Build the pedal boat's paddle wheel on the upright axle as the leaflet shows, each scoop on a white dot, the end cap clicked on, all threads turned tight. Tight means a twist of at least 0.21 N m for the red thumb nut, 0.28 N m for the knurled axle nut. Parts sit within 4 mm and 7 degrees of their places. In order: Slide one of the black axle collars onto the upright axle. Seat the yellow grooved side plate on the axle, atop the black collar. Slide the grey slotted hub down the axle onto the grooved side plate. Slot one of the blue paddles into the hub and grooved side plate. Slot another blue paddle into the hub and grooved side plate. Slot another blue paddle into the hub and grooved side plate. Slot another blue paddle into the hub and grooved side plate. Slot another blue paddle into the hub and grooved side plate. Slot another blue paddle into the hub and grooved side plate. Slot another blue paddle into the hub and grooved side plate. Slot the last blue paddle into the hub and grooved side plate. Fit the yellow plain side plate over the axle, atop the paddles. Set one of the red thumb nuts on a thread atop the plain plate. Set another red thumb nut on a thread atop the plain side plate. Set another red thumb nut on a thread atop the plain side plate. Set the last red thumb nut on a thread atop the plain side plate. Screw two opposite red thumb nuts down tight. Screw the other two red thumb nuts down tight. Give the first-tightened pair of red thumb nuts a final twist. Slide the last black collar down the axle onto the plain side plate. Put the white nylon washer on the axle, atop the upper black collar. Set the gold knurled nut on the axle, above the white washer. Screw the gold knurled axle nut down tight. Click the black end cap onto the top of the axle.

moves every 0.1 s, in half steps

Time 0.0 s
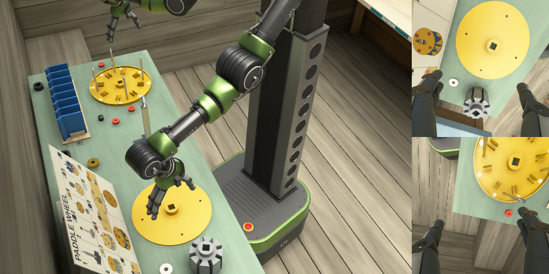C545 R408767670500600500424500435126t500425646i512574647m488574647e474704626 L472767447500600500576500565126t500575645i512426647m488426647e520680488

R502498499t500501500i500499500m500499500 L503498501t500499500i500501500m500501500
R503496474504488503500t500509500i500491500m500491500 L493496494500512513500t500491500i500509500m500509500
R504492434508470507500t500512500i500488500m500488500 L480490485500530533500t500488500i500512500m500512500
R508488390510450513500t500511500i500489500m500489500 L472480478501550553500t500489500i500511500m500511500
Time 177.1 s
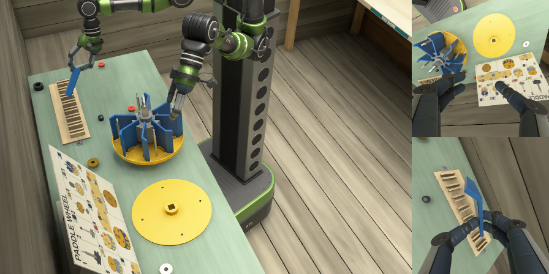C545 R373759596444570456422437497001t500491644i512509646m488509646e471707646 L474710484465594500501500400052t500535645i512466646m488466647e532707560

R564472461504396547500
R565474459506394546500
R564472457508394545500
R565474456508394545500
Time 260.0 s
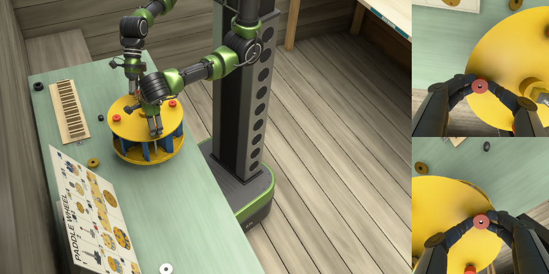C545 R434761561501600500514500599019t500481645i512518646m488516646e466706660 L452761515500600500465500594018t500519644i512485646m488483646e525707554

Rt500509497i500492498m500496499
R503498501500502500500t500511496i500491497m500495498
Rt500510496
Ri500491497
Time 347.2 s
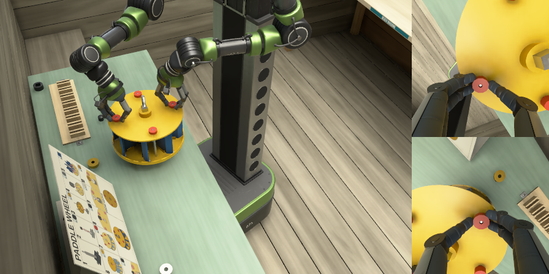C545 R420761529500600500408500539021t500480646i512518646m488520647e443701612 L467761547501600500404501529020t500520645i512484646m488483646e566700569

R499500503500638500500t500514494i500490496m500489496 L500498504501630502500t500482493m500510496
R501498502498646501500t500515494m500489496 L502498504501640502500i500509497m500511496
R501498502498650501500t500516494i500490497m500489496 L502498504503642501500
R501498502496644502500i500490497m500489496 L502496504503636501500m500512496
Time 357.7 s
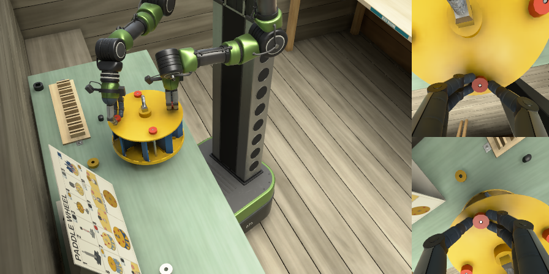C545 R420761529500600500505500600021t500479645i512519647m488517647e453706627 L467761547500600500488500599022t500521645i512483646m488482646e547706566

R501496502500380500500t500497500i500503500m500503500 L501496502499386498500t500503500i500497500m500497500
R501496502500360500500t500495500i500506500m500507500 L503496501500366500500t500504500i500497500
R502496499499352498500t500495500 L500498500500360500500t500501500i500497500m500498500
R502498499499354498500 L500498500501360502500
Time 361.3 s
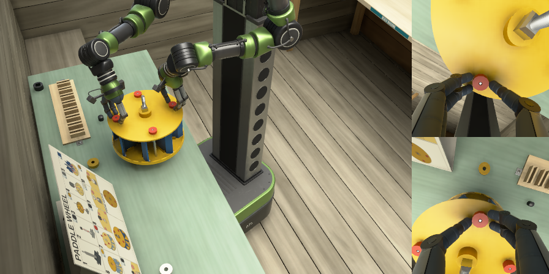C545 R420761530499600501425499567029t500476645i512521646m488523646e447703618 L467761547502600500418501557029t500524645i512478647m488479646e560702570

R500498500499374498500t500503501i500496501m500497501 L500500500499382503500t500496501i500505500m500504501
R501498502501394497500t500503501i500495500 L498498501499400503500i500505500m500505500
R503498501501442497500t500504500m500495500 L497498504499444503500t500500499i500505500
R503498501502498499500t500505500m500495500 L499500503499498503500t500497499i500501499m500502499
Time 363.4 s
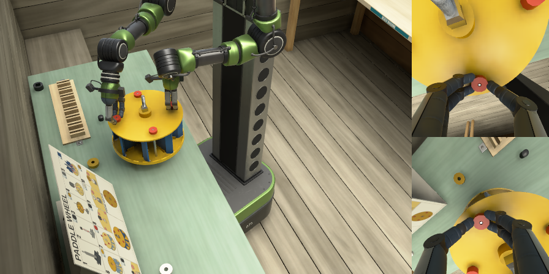C545 R420761529500600500519500598018t500481644i512515646m488518646e454706628 L467761547500600501500499600019t500519644i512483646m488484646e546706565

R504494503500502500500t500498500i500502500m500502500 L499494503500426500500t500502500i500498500m500498500
R504492503t500497500i500503500m500503500 L499494503500394500500t500502500i500497500m500497500
Rt500497500i500504500m500504500 L501496502500370500500t500503500i500496500m500497500
Rt500491500i500513500m500509500 L503498501500358500500t500503500
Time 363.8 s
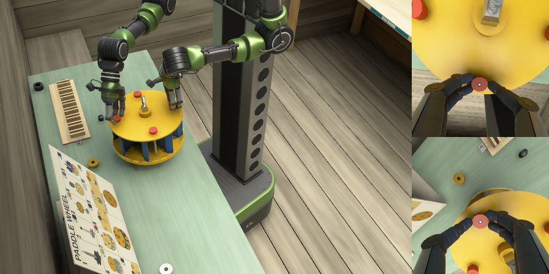C545 R420760529500600500519500598025t500478644i512518646m488521646e454706628 L467761547500600500451500587025t500522644i512479646m488480646e553704569

R501496502t500490500i500513500 L503498501500358500500i500497500m500496500
Rt500494501i500509501m500506501 L500500500498364501500m500496500
L500500500499378503500t500497501i500503501m500504500
Ri500501500m500502500 L498500501499398503500t500497501m500504500
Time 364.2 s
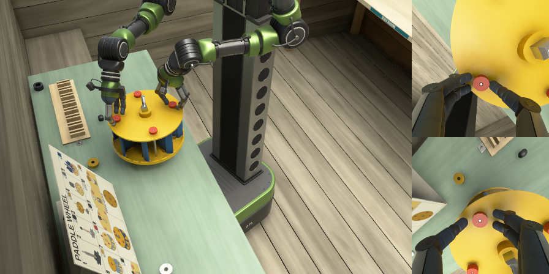C545 R420760529500600500520500598043t500469645i512530647m488529647e454706628 L467761547502600501404502527029t500524645i512477646m488477646e565700569

Rm500501500 L498498501498434505500t500502501
L499500503499488503500i500505500m500504500
L501500502498540501500t500495499i500503499m500502500
L501500502498584501500t500488496i500506497m500506498
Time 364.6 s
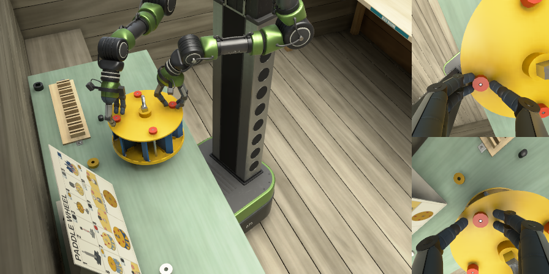C545 R420760529500600500520500598043t500469645i512530646m488530647e454706627 L467761547501600501400501508024t500524646i512482647m488483646e567700568

L499500503499610503500t500482494i500510496m500510496
L500498504501628502500t500482493i500511496m500511496
L500498504501638502500t500484494i500512496m500509497
L499496503501644502500t500486495i500515495
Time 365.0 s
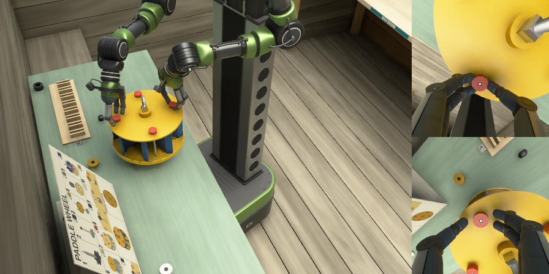C545 R420760529500600500520500598043t500469645i512530646m488530647e454706627 L467761547501600499427501568018t500518644i512481646m488486645e559702570

L499496503503642501500
L498496501503622501500i500516494
L498496501503596501500
L498496501503560501500
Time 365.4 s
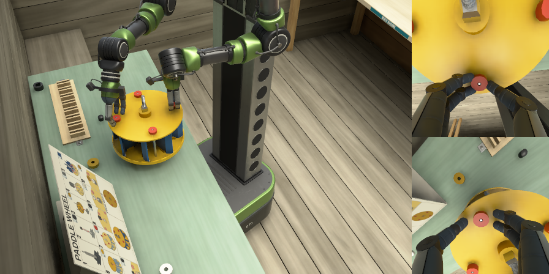C545 R420760529500600500519500598043t500469645i512530646m488530647e454706627 L467761547500600500488500599017t500518644i512481646m488487645e548706566

L497496504
Li500517494m500505498
hold
hold
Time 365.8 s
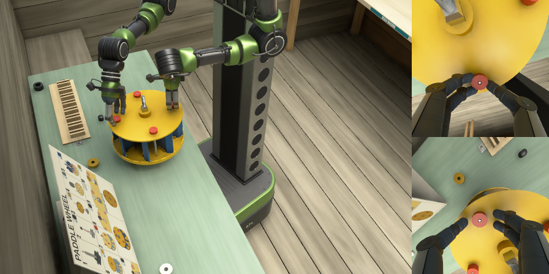C545 R420760529500600500519500598043t500469645i512530646m488530647e454706627 L468761548499600501501499600016t500518644i512481646m488489644e546706565

hold
hold
Lt500486495i500518493m500503499
R498500501
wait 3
R499500503 Lt500487495
Lt500494498i500509497m500501499
Lt500501500i500500501m500499500
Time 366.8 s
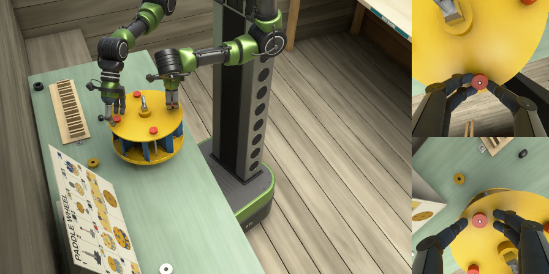C545 R420760529500600500519500598043t500469645i512530646m488530647e454706627 L468761548500600501502499600017t500519644i512480646m488489644e546706565

Lt500502500i500498500m500498500
Lt500502500i500497500m500497500
L496498500t500503500i500496499m500495500
Lt500506500i500495500m500488501
Lt500507501i500497500m500486502
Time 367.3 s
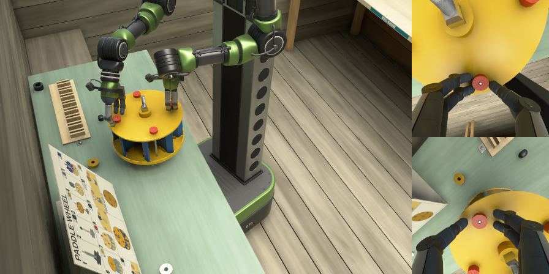C545 R420760529500600500520500598043t500469645i512530646m488530647e454706627 L467761547499600501502499600029t500525644i512475646m488481645e546706565

Lt500504501i500498500m500486502
Lt500501501m500494501
Lm500499500
L503498501499472498500m500502500
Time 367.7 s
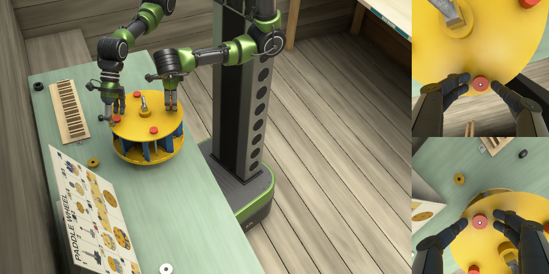C545 R420760529500600500520500598043t500469645i512530646m488530647e454706628 L467761547499600501501499600036t500527646i512474646m488473646e546706565

L501496502499430498500
L501496502499390498500
L500496504500370500500
L502498504500364500500
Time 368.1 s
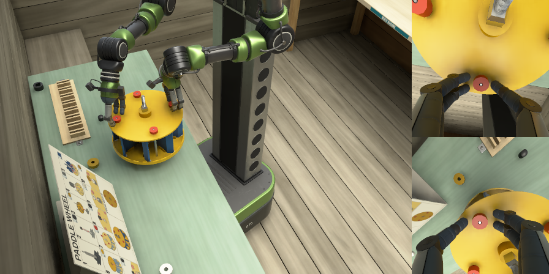C545 R420760529500600500519500598043t500469645i512530646m488530647e454706627 L467761547501600500445500584036t500527646i512474646m488474646e553704568

L502498504501362502500
L499498503499366503500
L498498501499374503500
L496500502499392503500t500495500i500504500m500505500
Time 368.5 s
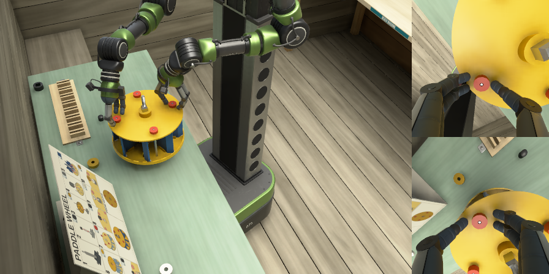C545 R420760529500600500519500598043t500469645i512530646m488530647e454706627 L467761547502600501403501524035t500527646i512474646m488474646e564701570

L496498502497426504500t500488500i500511500m500512500
Lt500488500i500511500
L499498503t500499499i500504500m500504500
Lt500494496i500501498m500502498
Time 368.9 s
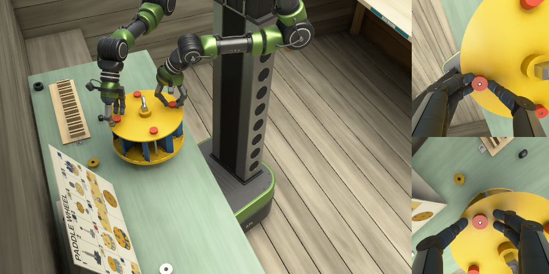C545 R420760529500600500520500598043t500469645i512530646m488530647e454706627 L466761548500600500400500500022t500521646i512482647m488482647e568699566

Lt500485493i500508496m500509496
Lt500477489i500513494m500515493
Lt500479491m500514494
L504498503500508500500t500479491i500515495m500516494
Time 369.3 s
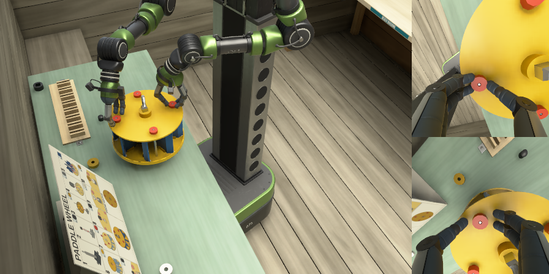C545 R420760529500600500520500598043t500469645i512530646m488530647e454706627 L466761547500600500400500500019t500518644i512482645m488483646e568699566

L504498503500540500500
L504500503500576500500
L502500504501602502500
L502498504501606502500
